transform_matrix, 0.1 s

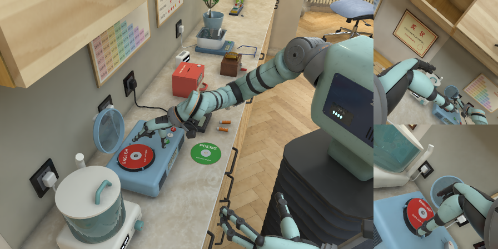R 513 -350 162, 31 -13 -94, 86 -38 34, 60, tips 13 -10 103, 13 88 104, 5 36 62. L 490 118 403, -16 -98 -6, -99 16 0, 81, tips 13 10 103, 18 -89 104, 3 -89 105. Camera 711 322 812, -34 -69 -64, -89 45 -1
right matrix: 0.404 0.860 0.312 0.513 0.915 -0.381 -0.135 -0.350 0.003 0.340 -0.940 0.162; gripper: 0.060; thumb: 0.013 -0.010 0.103; index: 0.013 0.088 0.104; middle: 0.005 0.036 0.062
left matrix: -0.007 -0.987 -0.163 0.490 -0.063 0.163 -0.985 0.118 0.998 0.003 -0.064 0.403; gripper: 0.081; thumb: 0.013 0.010 0.103; index: 0.018 -0.089 0.104; middle: 0.003 -0.089 0.105

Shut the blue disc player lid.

right thumb: 0.013 -0.010 0.104; index: 0.015 0.089 0.104; middle: 0.004 0.037 0.077
left matrix: -0.008 -0.987 -0.163 0.489 -0.063 0.163 -0.985 0.117 0.998 0.002 -0.063 0.403
